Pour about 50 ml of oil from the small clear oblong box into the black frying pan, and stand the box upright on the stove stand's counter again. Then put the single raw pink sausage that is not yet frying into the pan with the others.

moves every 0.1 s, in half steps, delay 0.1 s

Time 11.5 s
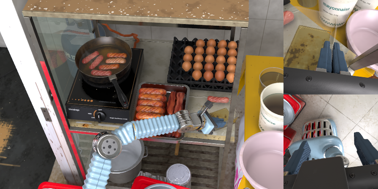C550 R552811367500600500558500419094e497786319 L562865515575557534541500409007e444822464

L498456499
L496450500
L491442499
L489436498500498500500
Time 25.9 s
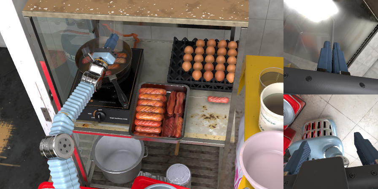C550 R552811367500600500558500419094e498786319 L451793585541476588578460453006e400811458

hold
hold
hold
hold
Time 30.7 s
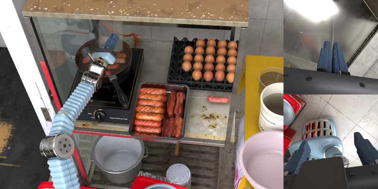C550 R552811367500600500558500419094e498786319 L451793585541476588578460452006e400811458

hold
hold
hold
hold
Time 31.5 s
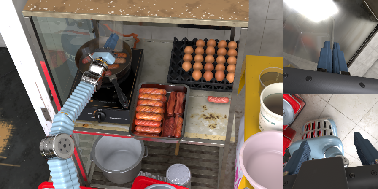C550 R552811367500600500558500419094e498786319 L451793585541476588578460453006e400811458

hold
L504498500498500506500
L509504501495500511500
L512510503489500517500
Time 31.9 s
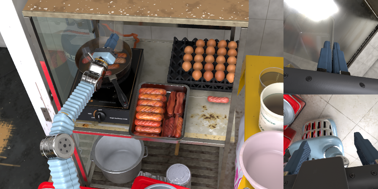C550 R552811367500600500558500419094e498786319 L452794585542478588580462453006e400811458

L516512505487500520500
L519514507486500526500
L519518507484500530500
L521520504482500532500
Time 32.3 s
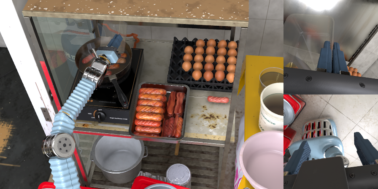C550 R552811367500600500558500419094e498786319 L455798587544495590586472457006e400815461

L529518495481504533500
L550512473482508532500
L565504449482512532500
L577492426488516526500
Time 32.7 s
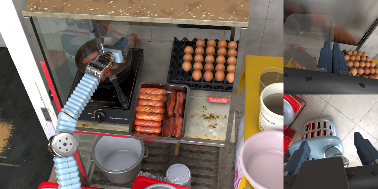C550 R552811367500600500558500419094e498786319 L462802585546514588588484456006e402818464

L581488414491518522500
L582490412492520516500
L584494411492520516500
L585504414493520515500e509484486
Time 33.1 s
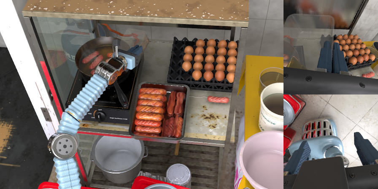C550 R552811367500600500558500419094e498786319 L480801566554528579583494445006e405810458

L587514415493522515500e511488490
L586524420493522512500e513492494
L586530420493522512500e517494496
L587536422493520512500e519498503
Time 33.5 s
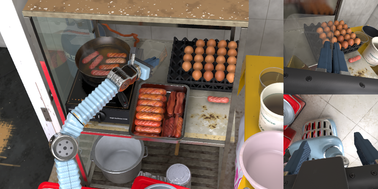C550 R552811367500600500558500419094e498786319 L498806550562537569575498434006e407808456

L586536424493520512500
L586536424493522512500
L584536423493522512500
L584538423493522512500
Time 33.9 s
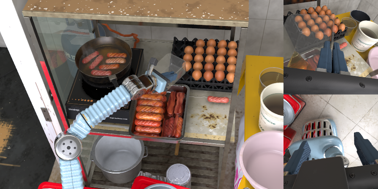C550 R552811367500600500558500419094e497786319 L513813537567545559566501425006e411808456

L584538423494520510500
L583540425494520510500
L583544425494522510500
L579554431495522508500
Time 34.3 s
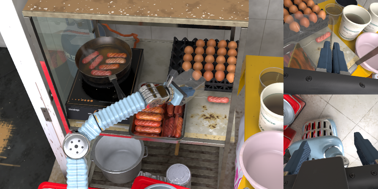C550 R552811367500600500558500419094e497786319 L532823520571553545553501415006e421810459

L573562437496522507500
L564572443498522503500e530536528
L558578449499522502500
L548578462500520500500
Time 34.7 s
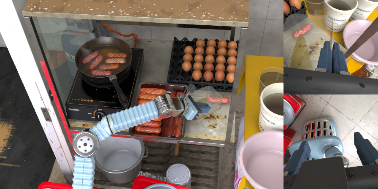C550 R552811367500600500558500419094e497786319 L545835510575557535541501409006e426814462

L539570468500516500500
L527558477500512500500
L521548482500508500500
L516538486500506500500
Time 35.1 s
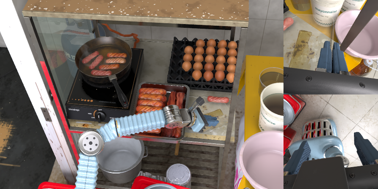C550 R552811367500600500558500419094e497786319 L553851504578557526531501405006e430821467

L515532488500506500500
L511530490
L506530494500502500500
L503530495
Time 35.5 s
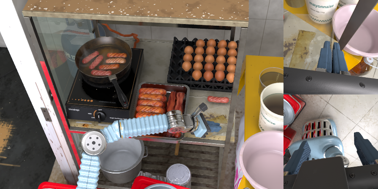C550 R552811367500600500558500419094e497786319 L555858503579557524529501404006e431824469

L501532498
L501530498
L501526498500500500524
L501512498
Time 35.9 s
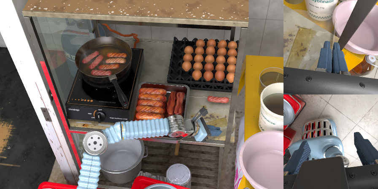C550 R552811367500600500558500419094e497786319 L556864503579557524528501404010e432825470

hold
L499496497
hold
hold
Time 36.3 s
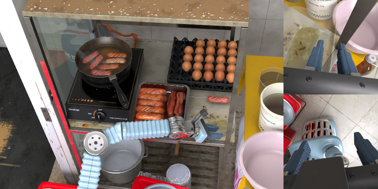C550 R552811367500600500558500419094e497786319 L556865502579557524528501404030e432825470

hold
hold
hold
L499496502
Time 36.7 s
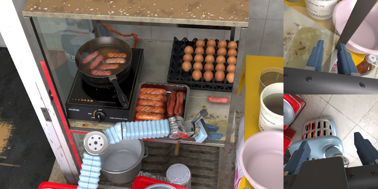C550 R552811367500600500558500419094e497786319 L556865502579557524528501404030e432825470

hold
hold
hold
hold
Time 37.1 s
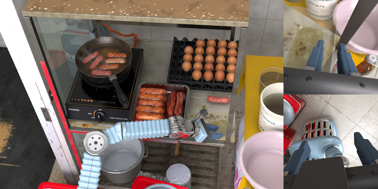C550 R552811367500600500558500419094e497786319 L556865503579557524528501404030e432826470

hold
hold
hold
hold
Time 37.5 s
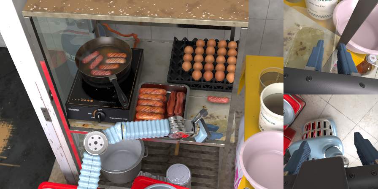C550 R552811367500600500558500419094e497786319 L556865503579557524528501404030e432826470

hold
hold
hold
hold
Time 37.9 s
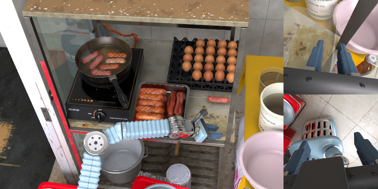C550 R552811367500600500558500419094e497786319 L556865503579557524528501404030e432826470

hold
hold
hold
hold
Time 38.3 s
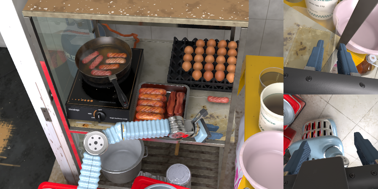C550 R552811367500600500558500419094e497786319 L556865503579557524528501404030e432826470

hold
hold
hold
hold
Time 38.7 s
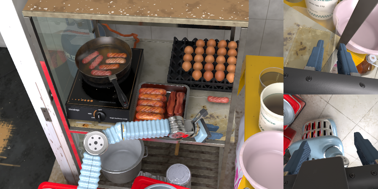C550 R552811367500600500558500419094e497786319 L556865503579557524528501404030e432826470

hold
hold
hold
hold
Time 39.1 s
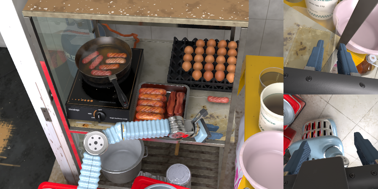C550 R552811367500600500558500419094e497786319 L556865503579557524528501404030e432826470

hold
hold
hold
hold
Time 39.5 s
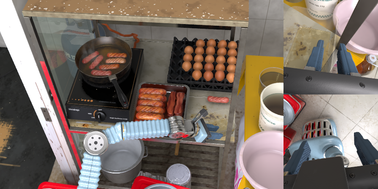C550 R552811367500600500558500419094e497786319 L556865503579557524528501404030e432826470

hold
hold
hold
hold
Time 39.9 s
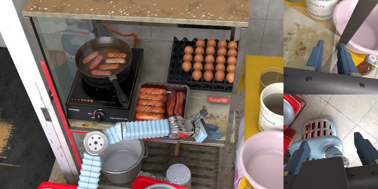C550 R552811367500600500558500419094e497786319 L556865503579557524528501404030e432826470

hold
hold
hold
hold
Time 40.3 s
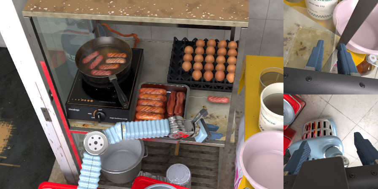C550 R552811367500600500558500419094e497786319 L556865503579557524528501404030e432826470

hold
hold
hold
hold
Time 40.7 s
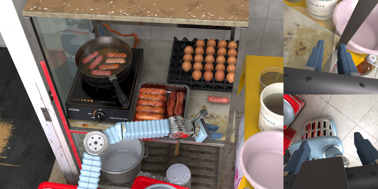C550 R552811367500600500558500419094e497786319 L556865503579557524528501404030e432826470

hold
hold
hold
hold
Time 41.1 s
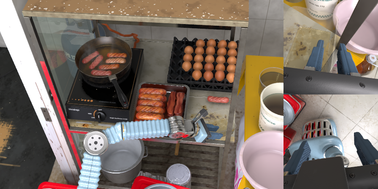C550 R552811367500600500558500419094e497786319 L556865503579557524528501404030e432826470

hold
hold
hold
hold
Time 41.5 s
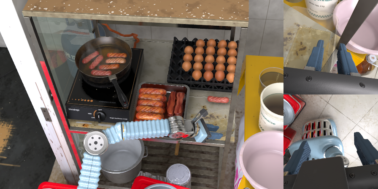C550 R552811367500600500558500419094e497786319 L556865503579557524528501404030e432826470

hold
hold
hold
hold
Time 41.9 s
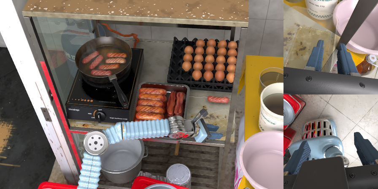C550 R552811367500600500558500419094e497786319 L556865503579557524528501404030e432826470

hold
hold
hold
hold
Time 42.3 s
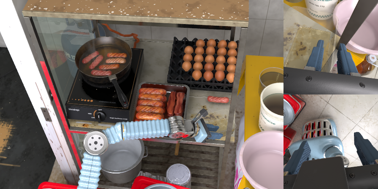C550 R552811367500600500558500419094e497786319 L556865503579557524528501404030e432826470

hold
hold
hold
L499480497
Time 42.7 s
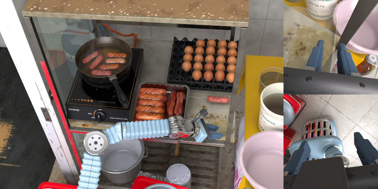C550 R552811367500600500558500419094e497786319 L556865503579557524528501404030e432826470

L498460499
L498440503
L499432513501496498510
L500438545499488494500
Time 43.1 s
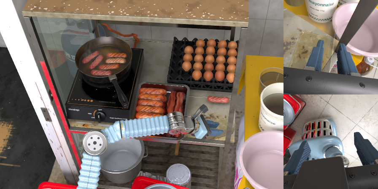C550 R552811367500600500558500419094e497786319 L556858504579557524529501404030e432824469

L500452578498480492516
L499472603498474492500
L499484610499470490510
L499504610499470490500e541536510
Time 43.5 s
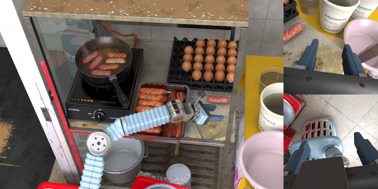C550 R552811367500600500558500419094e497786319 L556850522577553536544497410061e438827469

L498518608500470488507e542544512
L497532602499472490500
L498536593499474490506
L498534579500478493500
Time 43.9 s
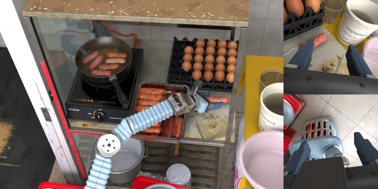C550 R552811367500600500558500419094e497786319 L555855543572549549560492420074e446836471

L498528563502482494500
L499518547502486494500
L499512532500490496500
L498506518501494498500
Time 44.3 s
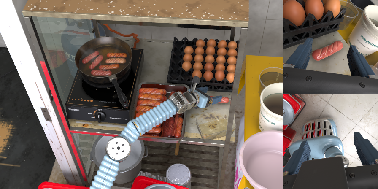C550 R552811367500600500558500419094e497786319 L555861554569546556567490426074e453842471

L500500504501498498503
hold
hold
hold
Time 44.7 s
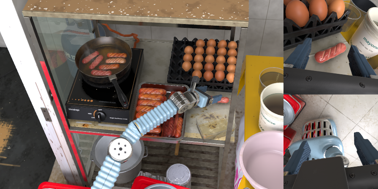C550 R552811367500600500558500419094e497786319 L555861555569546557567489427077e453843471

hold
hold
L507512504
L514528511502500501500
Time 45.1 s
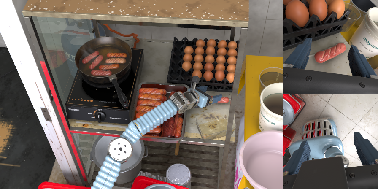C550 R552811367500600500558500419094e497786319 L556862555569546557567489427077e454844471

L518540513
L512534510502498501500
L510530506
L507526504
